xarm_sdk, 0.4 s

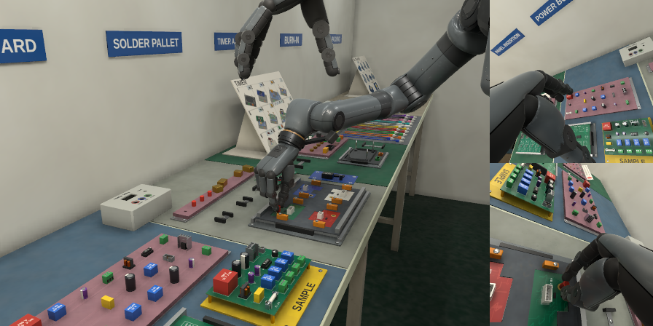R 530 -152 37, -1 5 -100, 77 64 3, 0, tips 16 34 123, 24 56 125, 6 45 65, -14 42 57. L 533 142 363, 0 0 -100, -100 0 0, 96, tips 17 13 122, 29 -106 123, 6 -107 125, -18 -107 121. Base. Camera 577 710 401, 3 -95 -30, -100 -3 -1
right.set_servo_cartesian([530.0, -152.5, 37.0, 178.4, -2.4, 130.0])
right.set_gripper_position(0)
right.move_thumb(16.4, 34.5, 123.3)
right.move_index(24.3, 55.9, 125.0)
right.move_middle(5.6, 44.5, 64.6)
right.move_ring(-13.5, 42.4, 57.1)
left.set_servo_cartesian([532.9, 142.3, 362.7, 180.0, 0.0, -90.0])
left.set_gripper_position(850)
left.move_thumb(16.9, 12.6, 122.0)
left.move_index(29.1, -106.0, 123.5)
left.move_middle(5.6, -106.9, 124.6)
left.move_ring(-18.0, -107.0, 121.0)
base.move(0.0, 0.0, 0.0)

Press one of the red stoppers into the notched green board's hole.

right.set_servo_cartesian([531.3, -151.7, 33.5, 178.4, -2.3, 130.0])
right.set_gripper_position(5)
right.move_thumb(18.7, 41.5, 121.3)
right.move_index(23.3, 48.7, 122.5)
right.move_middle(5.6, 44.6, 64.6)
right.move_ring(-13.3, 41.6, 57.9)
left.set_servo_cartesian([532.9, 142.5, 362.7, 180.0, 0.0, -90.0])
